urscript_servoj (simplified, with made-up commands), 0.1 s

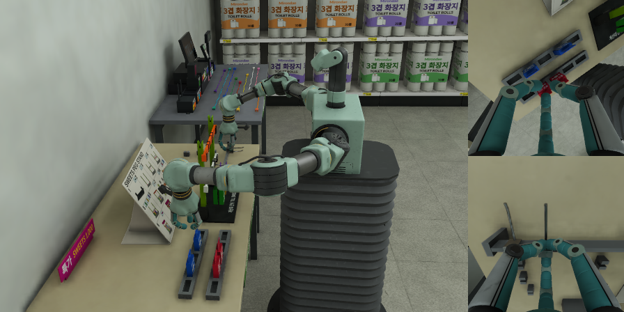R joints 94 60 -115 76 121 -81 -26, 510 -485 74, 0 0 -100, 44 90 0, 7, tips 0 -5 145, 5 3 146, -19 12 146. L joints 117 64 -124 88 -87 88 -96, 489 391 212, 2 -31 -95, 6 -95 31, 16, tips 0 16 147, 14 -8 147, -14 -8 147. Torso joints 345. Base. Camera 118 1583 1052, 16 -89 -44, -99 -16 -3
right: servoj([1.6349, 1.0522, -2.0131, 1.3327, 2.1044, -1.4188, -0.4548])
right: rq_move(243)
right: set_thumb([0.000, -0.005, 0.145])
right: set_index([0.005, 0.003, 0.146])
right: set_middle([-0.019, 0.012, 0.146])
left: servoj([2.0334, 1.1146, -2.1569, 1.5442, -1.5133, 1.5359, -1.6731])
left: rq_move(227)
left: set_thumb([0.000, 0.016, 0.147])
left: set_index([0.014, -0.008, 0.147])
left: set_middle([-0.014, -0.008, 0.147])
set_torso([0.345])
set_base([0.000, 0.000, 0.0000])

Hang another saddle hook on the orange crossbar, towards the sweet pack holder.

right: servoj([1.7070, 1.0702, -2.0118, 1.3783, 2.1376, -1.5014, -0.3984])
right: rq_move(236)
right: set_thumb([0.000, 0.013, 0.134])
right: set_index([-0.017, -0.010, 0.126])
right: set_middle([0.006, -0.003, 0.130])
left: rq_move(228)
left: set_index([0.014, -0.008, 0.146])
set_base([0.000, 0.000, 0.0005])
